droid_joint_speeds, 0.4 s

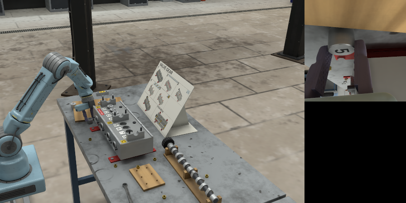R joints -1 36 39 107 -69 76 120, 500 164 32, 9 -37 -93, 97 25 -1, 31. Torso joints 438. Base. Camera 71 -1447 922, 40 81 -43, 90 -44 1

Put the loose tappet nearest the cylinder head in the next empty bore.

[0.03, -0.12, 0.03, -0.05, 0.08, 0.10, -0.18, 0.98, 0.000, 0.000, 0.000, 0.000]
